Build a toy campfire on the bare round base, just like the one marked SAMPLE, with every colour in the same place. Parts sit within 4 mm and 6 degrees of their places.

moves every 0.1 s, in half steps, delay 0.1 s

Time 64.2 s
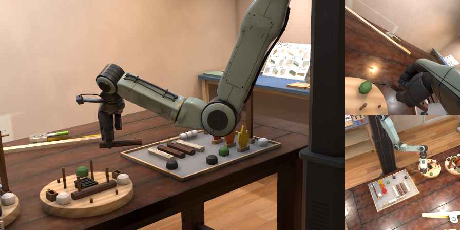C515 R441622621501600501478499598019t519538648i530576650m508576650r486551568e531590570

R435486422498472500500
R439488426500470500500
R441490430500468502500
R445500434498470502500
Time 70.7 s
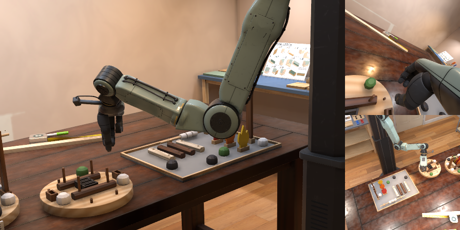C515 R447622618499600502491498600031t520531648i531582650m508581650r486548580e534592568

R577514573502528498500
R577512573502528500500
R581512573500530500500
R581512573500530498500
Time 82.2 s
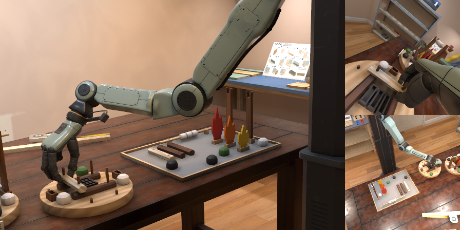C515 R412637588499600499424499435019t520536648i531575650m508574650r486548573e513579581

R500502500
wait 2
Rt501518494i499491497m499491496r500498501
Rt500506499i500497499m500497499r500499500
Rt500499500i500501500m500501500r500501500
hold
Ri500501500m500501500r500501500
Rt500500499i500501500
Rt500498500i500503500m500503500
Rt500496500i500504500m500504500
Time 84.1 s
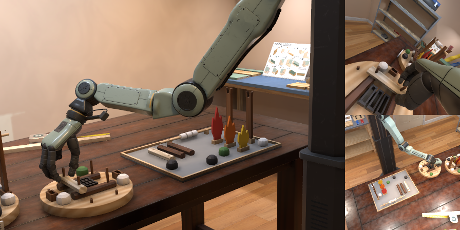C515 R412634588499600499424498435031t519531648i531581650m509581650r486548576e513579581

R509424507
R519414519500502498500
R534420534
R552442551
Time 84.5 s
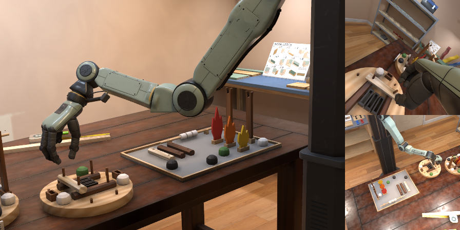C515 R415619590499600499424499435031t519531648i531581650m509581650r486548579e513579582

R564466562500502498500
R571490567
R573508569r500500501
R573520569
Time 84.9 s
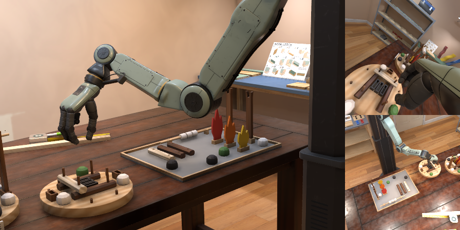C515 R428610602499600499423499436031t519531648i531581650m509581650r486548579e520582587

R571526567500502498500
R571528567
R571528567
R571528567
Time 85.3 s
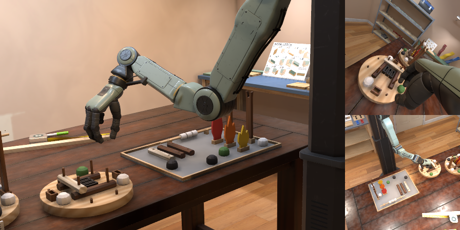C515 R444616617499600499422499437031t519531648i531581650m509581650r486548580e529585590

R571528567
R571528567502502498500
R569528566
R569528566
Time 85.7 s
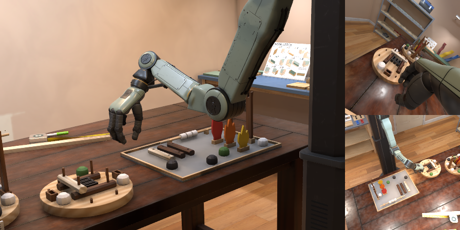C515 R461622632499600499422499437031t519531648i531581650m509581650r486548580e537587594

R571526565
R571528565500502498500
R569532566
R564538562
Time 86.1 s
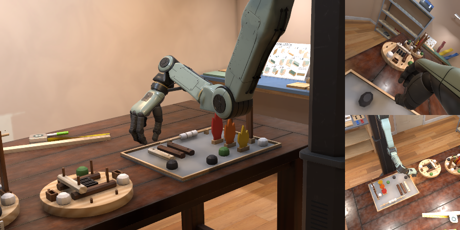C515 R477628647499600499422499438031t519531648i531581650m509581650r486548580e543587599

R558546556502500498500
R541548537
R521542519
R507524508
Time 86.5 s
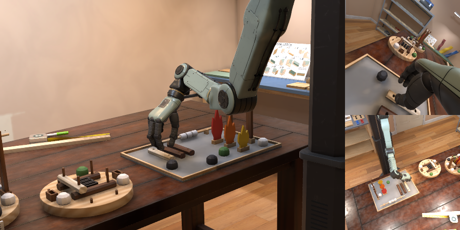C515 R489638658500600499421499438031t519531648i531581650m509581650r486548580e547585604

hold
hold
hold
hold
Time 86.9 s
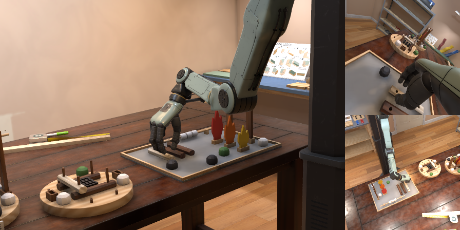C515 R490641659500600499421500438031t519531648i531581650m509581650r486548580e547585605

R500518500
R500534500
R502534500
R502526500502502500500
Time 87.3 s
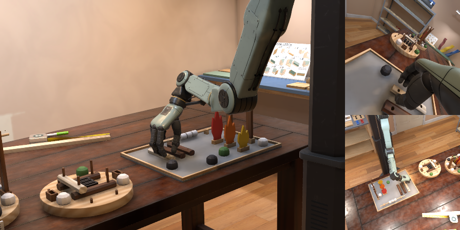C515 R490645659500600499421500438031t519531648i531581650m509581650r486548580e547585605

R500514500
hold
R500500500
hold
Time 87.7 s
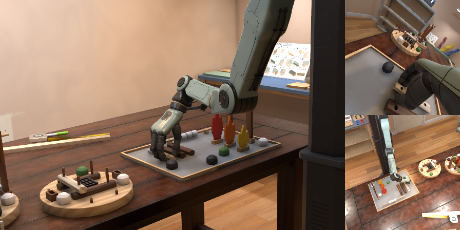C515 R490648659500600500421500439031t519531648i531581650m509581650r486548580e547585604

Rt500501500i500499500m500498500
Rt500504500i500496500m500495500
Ri500496500m500495500
Rt500503500i500496500m500495500
Rt500503500i500496500m500498500
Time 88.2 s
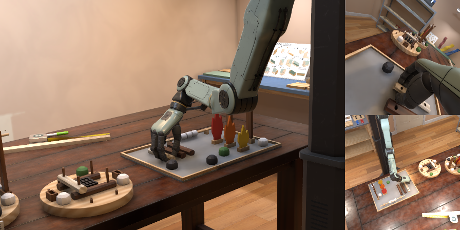C515 R490648659500600500421500439025t520534648i531578650m509577650r486548580e547585604

Rt500499500i500496500m500500499
Ri499500500m500498499
Rt501509498i499497499m499494498r500500498
Rt502520495i499493498m499490497r501500496
